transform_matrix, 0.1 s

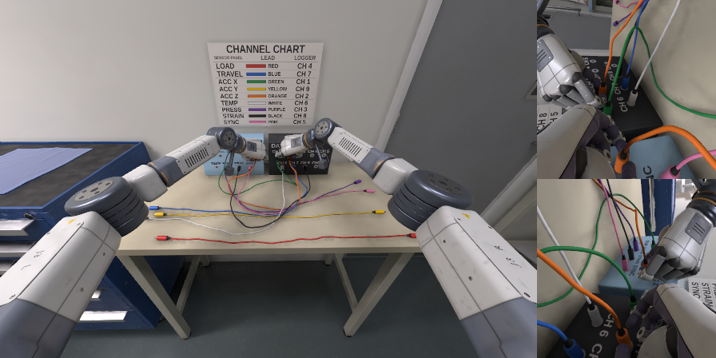R 820 -82 97, 70 3 -71, -5 100 0, 9, tips 18 30 106, 18 65 108, 7 43 74, -10 40 66, -21 39 59. L 810 52 89, 72 5 -69, -7 100 0, 2, tips 18 -34 107, 19 -56 107, 7 -45 63, -11 -44 55, -22 -42 50. Base. Head 0 34. Camera 137 0 439, 83 0 -55, 0 -100 0
right matrix: -0.712 -0.049 0.700 0.820 -0.036 0.999 0.033 -0.082 -0.701 -0.002 -0.713 0.097; gripper: 0.009; thumb: 0.018 0.030 0.106; index: 0.018 0.065 0.108; middle: 0.007 0.043 0.074; ring: -0.010 0.040 0.066; little: -0.021 0.039 0.059
left matrix: -0.692 -0.069 0.718 0.810 -0.046 0.998 0.051 0.052 -0.720 0.002 -0.694 0.089; gripper: 0.002; thumb: 0.018 -0.034 0.107; index: 0.019 -0.056 0.107; middle: 0.007 -0.045 0.063; ring: -0.011 -0.044 0.055; little: -0.022 -0.042 0.050
base: 0.000 0.000 0.000
head: 0.000 0.588

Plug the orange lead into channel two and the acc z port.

right matrix: -0.718 -0.042 0.695 0.823 -0.031 0.999 0.029 -0.084 -0.695 0.000 -0.719 0.096; gripper: 0.010; thumb: 0.018 0.029 0.106; ring: -0.010 0.040 0.065; little: -0.022 0.039 0.060
left matrix: -0.691 -0.069 0.720 0.815 -0.046 0.998 0.052 0.054 -0.722 0.003 -0.692 0.088; gripper: 0.000; thumb: 0.019 -0.043 0.103; index: 0.020 -0.048 0.103; middle: 0.007 -0.045 0.062; ring: -0.010 -0.044 0.056
head: 0.003 0.590
